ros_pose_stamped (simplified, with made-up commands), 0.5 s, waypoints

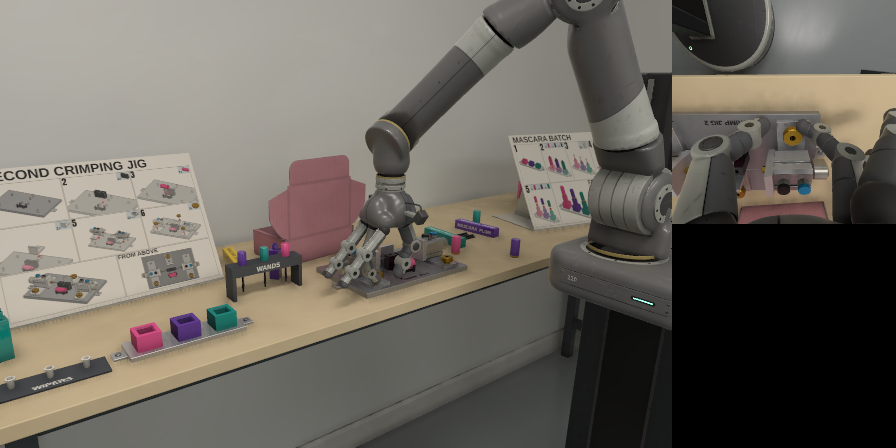R 361 -324 896, 0 -1 -100, 100 -7 0, 35, tips 0 -30 176, 30 125 157, 0 28 178, -30 124 157. Base. Camera 1048 453 1283, -56 -78 -27, -81 58 0
pose: {position: {x: 0.3606, y: -0.3238, z: 0.8959}, orientation: {x: 0.730, y: 0.684, z: -0.003, w: 0.004}}
gripper: {position: 0.0348}
thumb: {thumb_x: 0.0000, thumb_y: -0.0304, thumb_z: 0.1758}
index: {index_x: 0.0303, index_y: 0.1249, index_z: 0.1566}
middle: {middle_x: 0.0000, middle_y: 0.0276, middle_z: 0.1783}
ring: {ring_x: -0.0303, ring_y: 0.1243, ring_z: 0.1574}
base: {forward: 0.0000, left: 0.0000, turn_left: 0.000}

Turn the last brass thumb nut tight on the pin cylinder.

pose: {position: {x: 0.3951, y: -0.3344, z: 0.8953}, orientation: {x: 0.732, y: 0.682, z: 0.001, w: 0.000}}
gripper: {position: 0.0336}
thumb: {thumb_x: 0.0000, thumb_y: -0.0302, thumb_z: 0.1758}
index: {index_x: 0.0303, index_y: 0.1242, index_z: 0.1565}
middle: {middle_x: 0.0000, middle_y: 0.0270, middle_z: 0.1781}
ring: {ring_x: -0.0303, ring_y: 0.1239, ring_z: 0.1579}
base: {forward: -0.0002, left: 0.0000, turn_left: -0.002}
